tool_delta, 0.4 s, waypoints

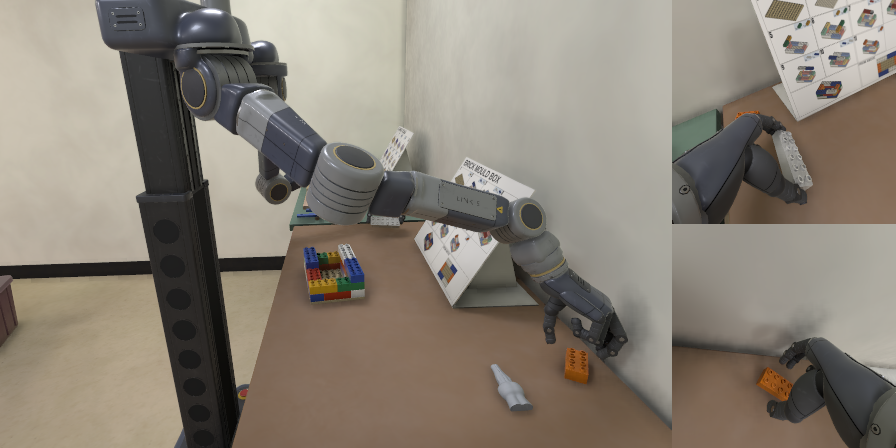R 394 417 564, 0 100 0, 87 0 -49, 58, tips 15 10 124, 24 83 125, 7 84 125, -10 40 66, -22 39 59. L 151 413 1245, -5 91 -41, -99 0 11, 92, tips 15 7 124, 24 -100 125, 6 -100 126, -10 -43 56, -22 -42 51. Base. Camera 465, -1 32 95, 100 3 0

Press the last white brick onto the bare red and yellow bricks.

R500500500500500500499t500500500i500500500m500500500r500500500l501500499 L510506509497533505485t501480503i499514502m500510500r500500500l501501501
